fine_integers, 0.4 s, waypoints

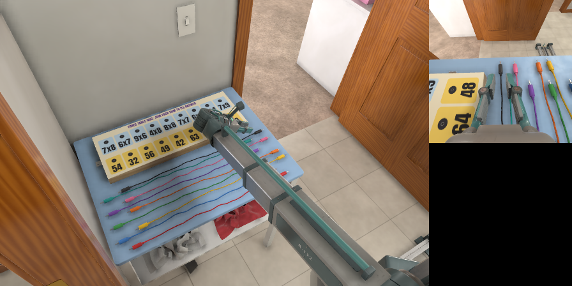R 407 -649 69, -62 -53 -57, -65 76 0, 21. Base. Camera 378 222 1030, 11 -62 -78, -98 -20 2
40671,-64934,6931,7690,-20709,3958,2086,0,0,0

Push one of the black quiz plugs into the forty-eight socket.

39397,-65968,5330,7669,-20727,3959,2086,3,2,0
